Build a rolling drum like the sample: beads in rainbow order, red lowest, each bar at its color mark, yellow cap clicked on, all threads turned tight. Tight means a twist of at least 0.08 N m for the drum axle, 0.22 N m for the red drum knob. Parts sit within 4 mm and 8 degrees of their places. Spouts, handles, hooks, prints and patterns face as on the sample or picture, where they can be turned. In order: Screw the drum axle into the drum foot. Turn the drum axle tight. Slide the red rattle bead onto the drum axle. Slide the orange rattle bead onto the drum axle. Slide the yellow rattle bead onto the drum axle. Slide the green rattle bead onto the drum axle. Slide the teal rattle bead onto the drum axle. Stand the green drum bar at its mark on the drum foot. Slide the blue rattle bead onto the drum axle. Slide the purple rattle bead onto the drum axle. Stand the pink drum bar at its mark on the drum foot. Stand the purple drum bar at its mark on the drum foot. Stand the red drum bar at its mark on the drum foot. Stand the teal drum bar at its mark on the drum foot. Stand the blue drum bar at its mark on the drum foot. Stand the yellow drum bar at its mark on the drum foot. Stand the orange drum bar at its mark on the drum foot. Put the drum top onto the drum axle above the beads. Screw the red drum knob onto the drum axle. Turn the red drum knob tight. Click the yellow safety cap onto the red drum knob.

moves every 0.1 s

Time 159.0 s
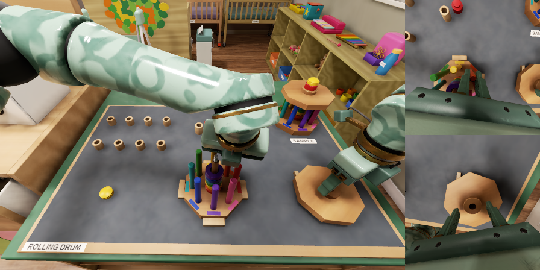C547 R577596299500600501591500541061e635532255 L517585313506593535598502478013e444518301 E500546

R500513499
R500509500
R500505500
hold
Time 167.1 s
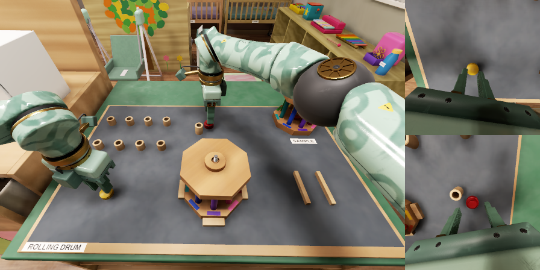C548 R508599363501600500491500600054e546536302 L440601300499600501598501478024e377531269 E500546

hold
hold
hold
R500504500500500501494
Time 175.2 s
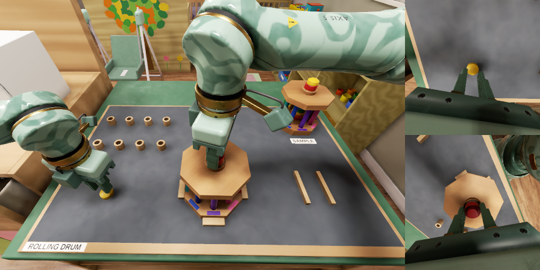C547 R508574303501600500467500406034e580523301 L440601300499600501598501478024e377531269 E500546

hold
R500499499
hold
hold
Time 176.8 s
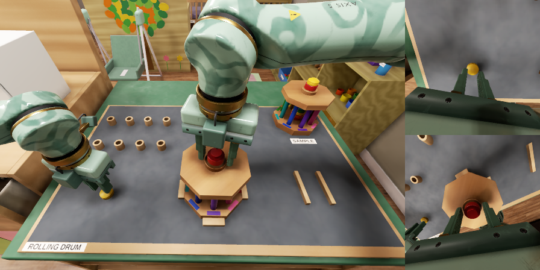C547 R508574303500600501599500484046e581516298 L440601300499600501598501478024e377531269 E500546

R500499499500446500500
R500499499500446500500
R500499500500446500500
R500499500500446500500
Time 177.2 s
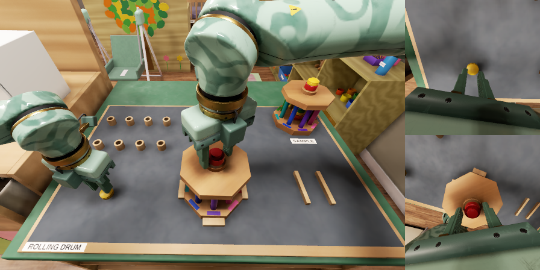C547 R508574303500600501579499562046e580513297 L440601300499600501598501478024e377531269 E500546

R500500499500446500500
R500499499500446500500
R500499499500447500500
R500499500500447500500
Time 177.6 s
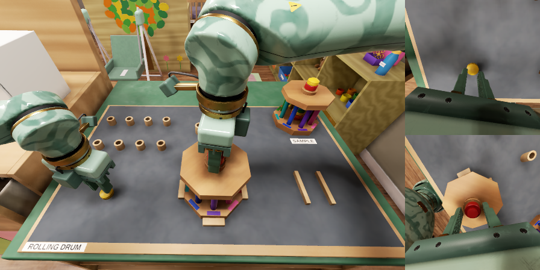C547 R508574303500600501508499600046e580510296 L440601300499600501598501478024e377531269 E500546

R500500500500446500500
R500499499500446500500
R500499499500446500500
R500500500500446500500
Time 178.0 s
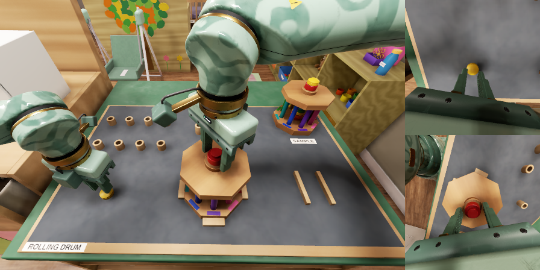C547 R508574303500600501432499574046e580509296 L440601300499600501598501478024e377531269 E500546

R500500500500446500500
R500499499500447500500
R500499499500447500500
R500499499500446500500
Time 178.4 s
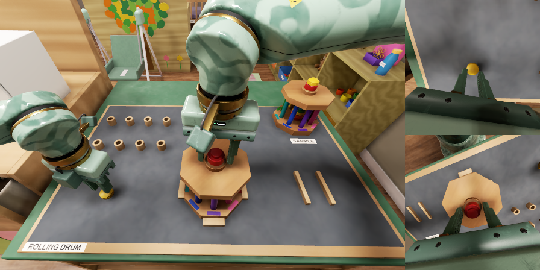C547 R508574303499600501400499501046e580507295 L440601300499600501598501478024e377531269 E500546

R500499500500448500500
R500499500500460499500
R500500499500473499500
R500500499500486500500
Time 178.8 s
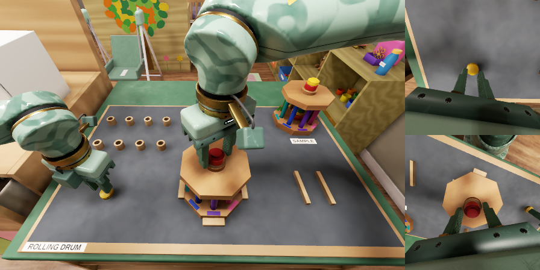C547 R508573303500600500416500446046e579506295 L440601300499600501598501478024e377531269 E500546

hold
hold
hold
R500500499500500500460
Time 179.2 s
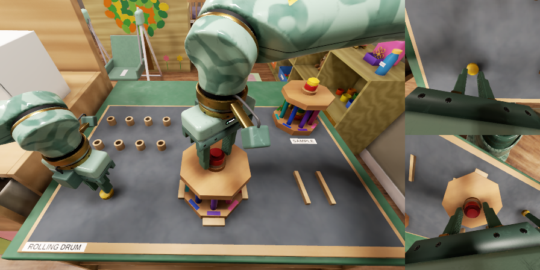C547 R508574303500600500420500440046e579506295 L440601300499600501598501478024e377531269 E500546

R501500499500500500460
R501499500500500500460
R500499499
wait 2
R500499499500505500500
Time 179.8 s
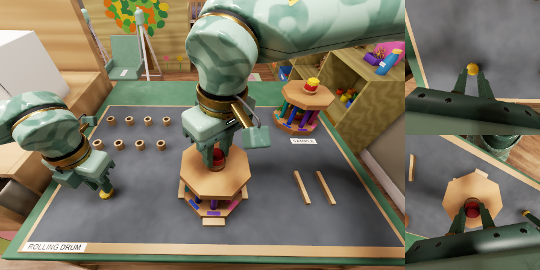C548 R508574303500600500420500440031e580506295 L440601300499600501598501478024e377531269 E500546

R500499499500514500500
R500499499500527500500
R500499499500542500500
R500499499500551500500
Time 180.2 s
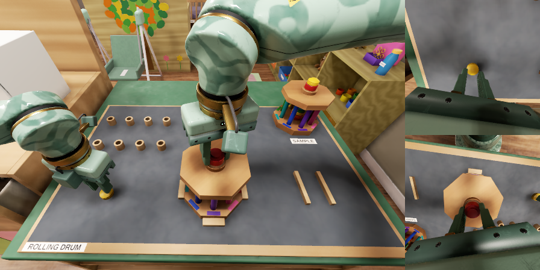C548 R508574303500600500403500476031e580507295 L440601300499600501598501478024e377531269 E500546

R500499499500553500500
R500499499500554500500
R500499500500554500500
R500499500500554500500
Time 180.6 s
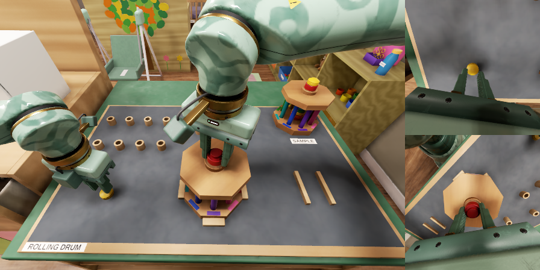C548 R508574303500600501416499555031e580508296 L440601300499600501598501478024e377531269 E500546

R500499499500554500500
R500499499500554500500
R500499499500554500500
R500499499500554500500
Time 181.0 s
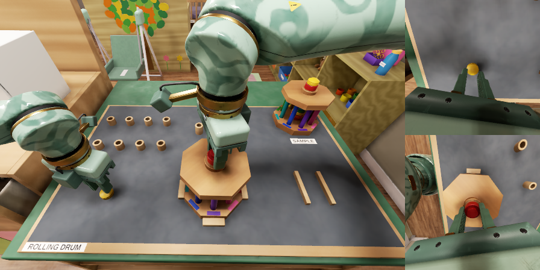C548 R508574303500600501484499599031e580510296 L440601300499600501598501478024e377531269 E500546

R500499499500554500500
R500499500500554500500
R500499500500554500500
R500500499500554500500
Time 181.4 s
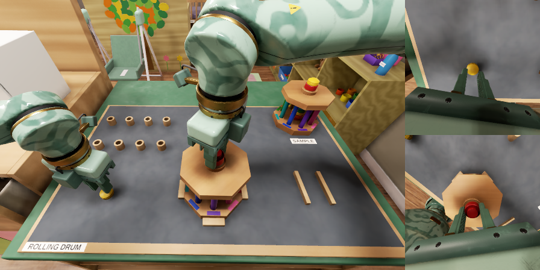C547 R508574303500600501553499585031e580512297 L440601300499600501598501478024e377531269 E500546

R500500499500554500500
R500499499500554500500
R500499500500554500500
R500500500500554500500
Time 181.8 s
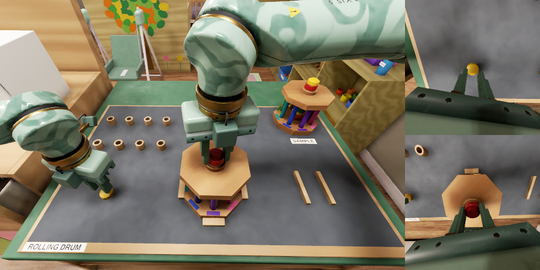C548 R508574303500600501600500509031e580515298 L440601300499600501598501478024e377531269 E500546

R500500499500554500500
R500500499500554500500
R500500499500554500500
R500500499500553500500
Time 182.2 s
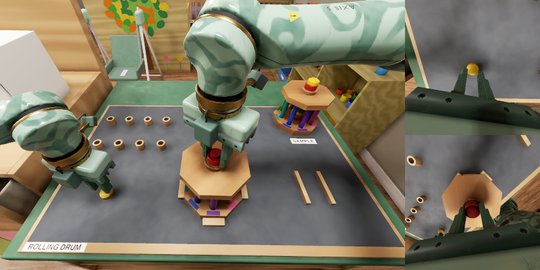C548 R508574303500600500580500440031e580518299 L440601300499600501598501478024e377531269 E500546

R500500500500553500500
R500500500500554500500e502505501
R500500499500554500500
R500500499501547500500
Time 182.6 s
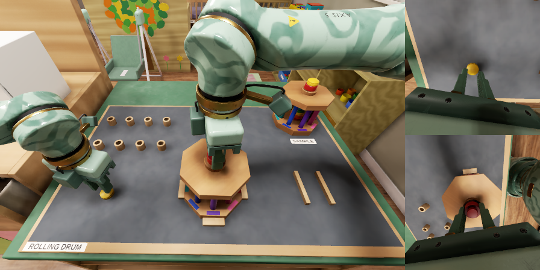C547 R508574303500600500501500400031e580522300 L440601301499600501598501478024e377531269 E500546

R500500499500533500500
R501500500500519500500
R501500499500508500500
hold
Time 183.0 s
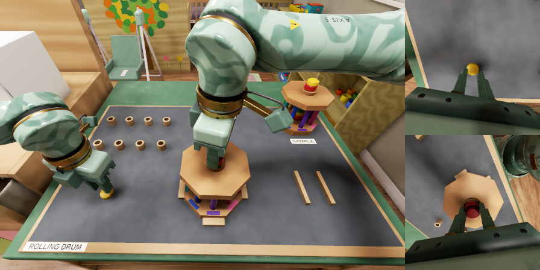C547 R508574303500600500468500405031e581523300 L440601301499600501598501478024e377531269 E500546

hold
R500500499500500500515
hold
hold
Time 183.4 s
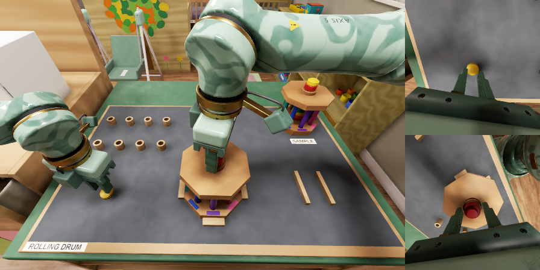C547 R508574303500600500468500405046e581524300 L440601301499600501598501478024e377531269 E500546

R500499500
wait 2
R500500499500497500500
R500500499501484500500
R500499499501469500500
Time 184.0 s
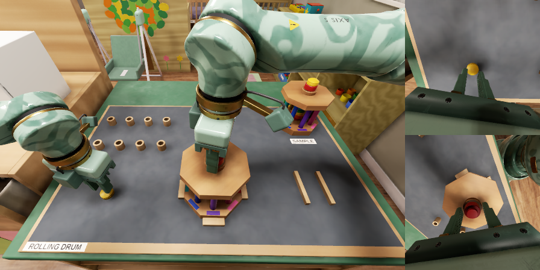C547 R508574303500600500473500404046e581523300 L440601301499600501598501478024e377531269 E500546

R500499500500457500500
R501499500500450500500
R501499500500447500500
R500499499500446500500
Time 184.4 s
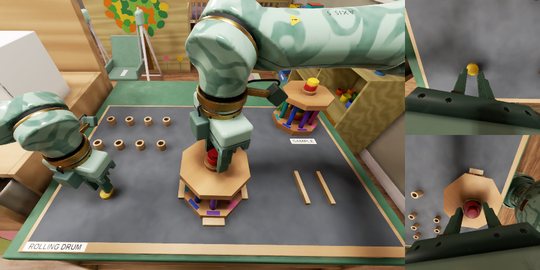C547 R508574303500600500548501412046e581519299 L440601301499600501598501478024e377531269 E500546

R500500499500446500500
R500500499500447500500
R500499500500447500500
R500499500500446500500
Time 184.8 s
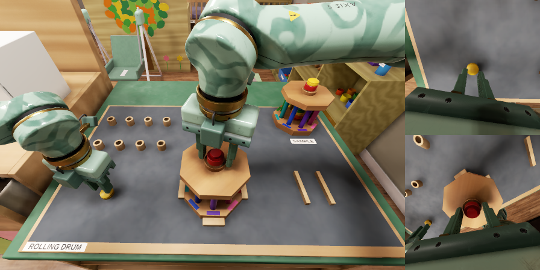C547 R508574303500600500597500476046e581516298 L440601301499600501598501478024e377531269 E500546

R500499500500446500500
R500500499500446500500
R500500499500446500500
R500499499500446500500
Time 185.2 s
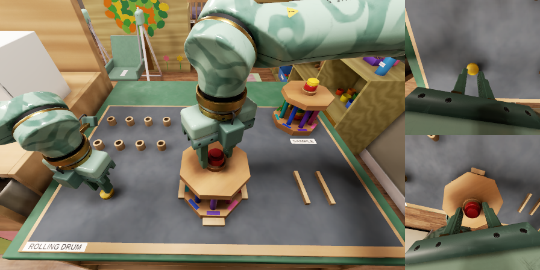C547 R508574303500600500584500555046e580513297 L440601301499600501598501478024e377531269 E500546

R500499500500446501500
R500499500500446501500
R500499499500447500500
R500500499501446500500
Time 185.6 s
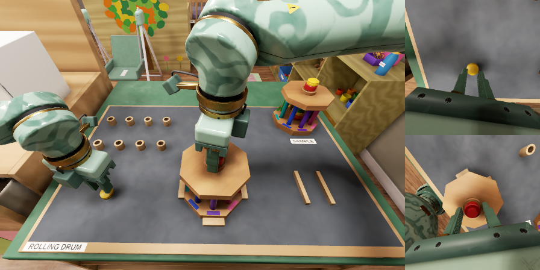C547 R508574303500600500527500596046e580511296 L440601301499600501598501478024e377531269 E500546

R500500500500446500500
R500499500500447500500
R500499499500446500500
R500499499500446500500
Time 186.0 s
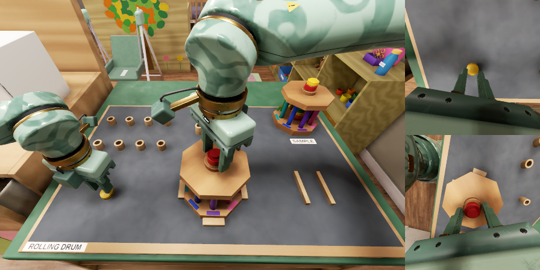C547 R508574303500600501439499579046e580509296 L440601301499600501598501478024e377531269 E500546

R500500499500447500500
R500500500500446500500
R500499500500446500500
R500499499500447500500
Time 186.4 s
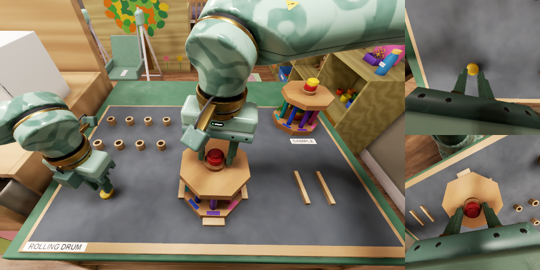C547 R508574303500600500400500509046e580508295 L440601301499600501598501478024e377531269 E500546

R500500499500453500500
R500500500500462500500
R501499500500478500500
hold
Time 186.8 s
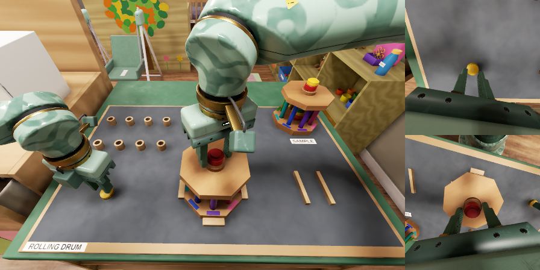C547 R508574303499600500411500455046e580507295 L440601301499600501598501478024e377531269 E500546

hold
hold
R500500499500500500460
R500500499500500500460
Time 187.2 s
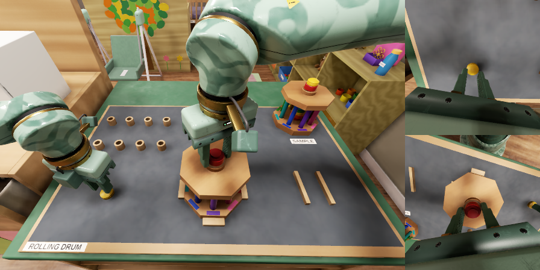C547 R508574303500600500411500454040e580507295 L440601301499600501598501478024e377531269 E500546

R500500499500500500460
hold
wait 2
R500499500500509500500
R500499500500524500500
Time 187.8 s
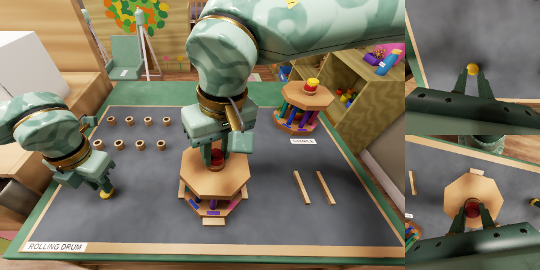C547 R508574303500600500407500464031e580507295 L440601301499600501598501478024e377531269 E500546

R500500499500538500500
R500500499500547500500
R500500500500552500500
R500500500500554500500
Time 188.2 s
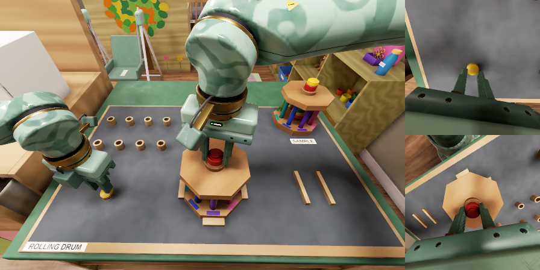C547 R508574303500600500403500525031e580508295 L440601301499600501598501478024e377531269 E500546

R500500500500554500500
R500500500500553500500
R500500499500554500500
R500500499500554500500
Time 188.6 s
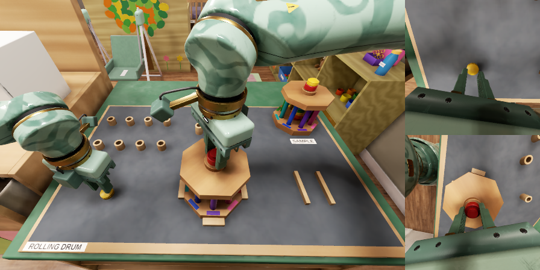C547 R508574303500600501462499593031e580510296 L440601301499600501598501478024e377531269 E500546

R500500499500554500500
R500500499500554500500
R500500499500554500500
R500500499500554500500
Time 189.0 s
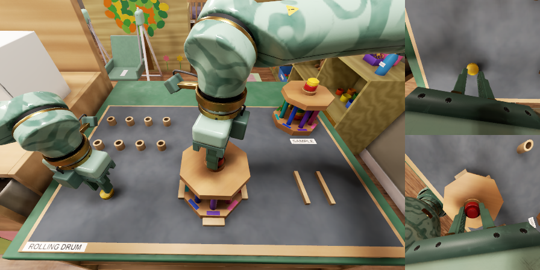C548 R508574303500600501542499591031e580512297 L440601301499600501598501478024e377531269 E500546

R500500499500554500500
R500500499500554500500
R500500499500554500500
R500500499500554500500
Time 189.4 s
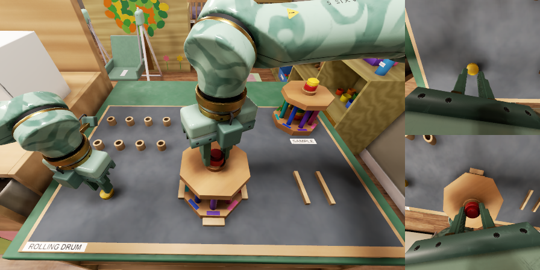C548 R508574303500600501595500531031e580514298 L440601301499600501598501478024e377531269 E500546

R500500499500553500500
R500500499500554500500
R500500499500554500500
R500500499500554500500
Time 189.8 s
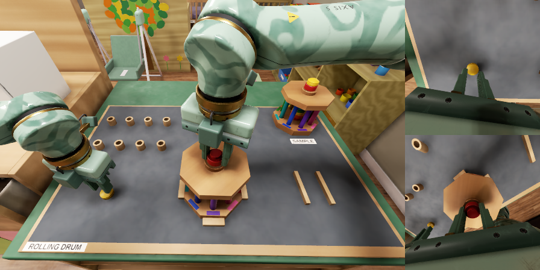C548 R508574303500600501587500451031e580517299 L440601301499600501598501478024e377531269 E500546

R500500499500554500500e502504501
R500500499500554500500
R500500499500554500500
R500500499500554500500
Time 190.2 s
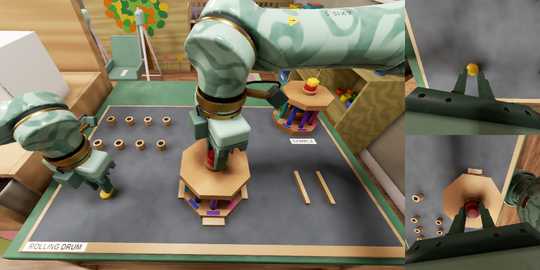C548 R508575303500600500523500403031e581520299 L440602301499600501598501478024e377531269 E500546

R500500499500550500500
R500500500500543500500
R500500500500530500500
R500500500500514500500
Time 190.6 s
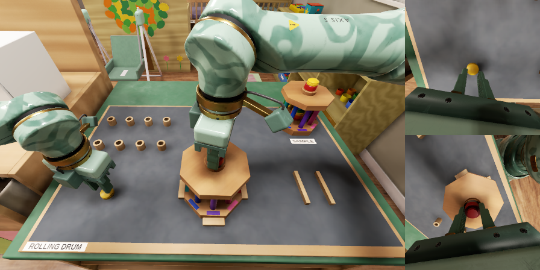C547 R508575303500600500469500405031e581523300 L440601301499600501598501478024e377531269 E500546

hold
hold
R500500499500500500516
hold
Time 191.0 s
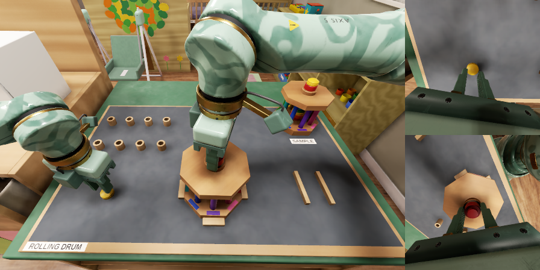C547 R508575303500600500467500405046e581523300 L440602301499600501598501478024e377531269 E500546

hold
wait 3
R500500500500499500500
R500499500500494500500
R500499499501486500500
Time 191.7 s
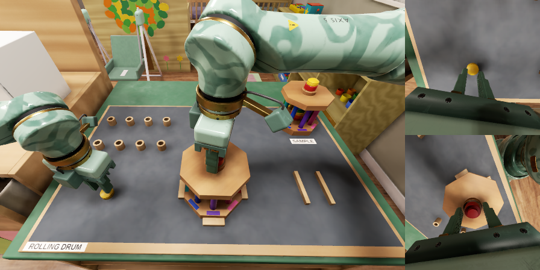C548 R508575303500600500474500403047e581523300 L440601301499600501598501478024e377531269 E500546

R500500499501470500500
R500500500500455500500
R500499500500448500500
R500499499500446500500
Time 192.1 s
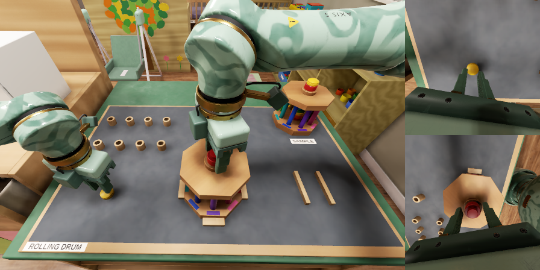C548 R508575303500600501531501405047e581520299 L440602301499600501598501478024e377531269 E500546

R500499499500446500500
R500499500500446500500
R500499500500446500500
R500500500500446500500
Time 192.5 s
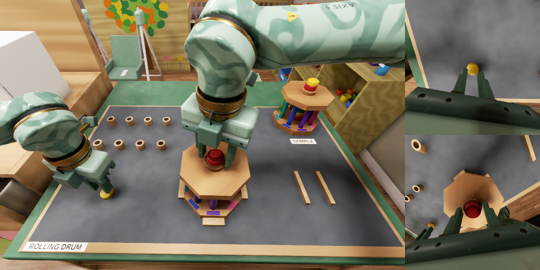C547 R508575303500600500595500469047e580516298 L440602301499600501598501478024e377531269 E500546

R500500499500447500500
R500499499500447500500
R500499499500446500500
R500499500500446500500
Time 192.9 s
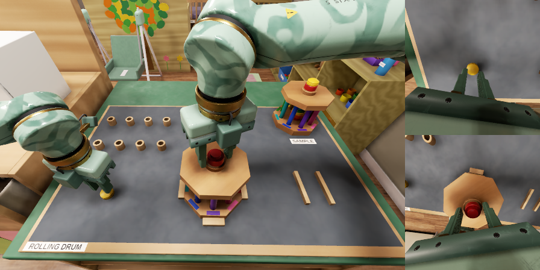C547 R508575303500600500588500548047e580513298 L440602301499600501598501478024e377531269 E500546

R501499499500446500500
R500500499500446500500
R500500500500446501500
R500499500500446500500
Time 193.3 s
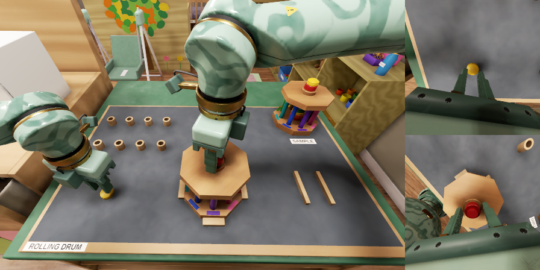C547 R508575303500600500524500597047e580511297 L440602301499600501598501478024e377531269 E500546

R500499499500447500500
R500499499500447500500
R500500499500446500500
R500500500500446500500
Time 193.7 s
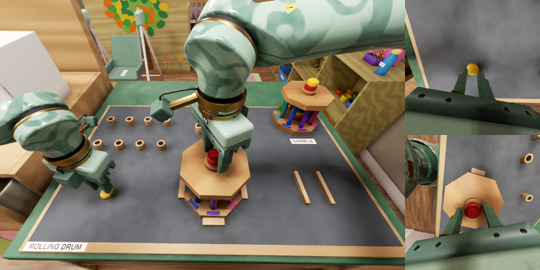C547 R508575303500600501445500584047e580509296 L440601301499600501598501478024e377531269 E500546

R500499500500446500500
R500499499500446500500
R500500499500447500500
R500500500500446500500
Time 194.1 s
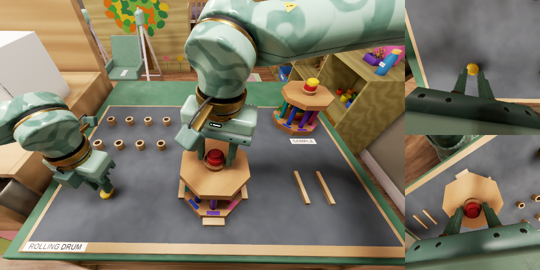C547 R508575303500600501401500517047e579508295 L440601301499600501598501478024e377531269 E500546

R500499500500446500500
R500499499500449500500
R501499499500464500500
R501500499500480500500
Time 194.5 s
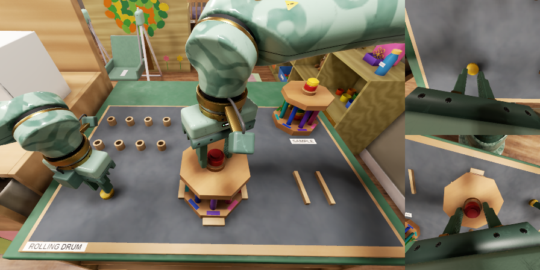C547 R508574303500600501410500457047e579507295 L440602301499600501598501478024e377531269 E500546

R500500500500491500500
hold
hold
hold
R500499499500500500460
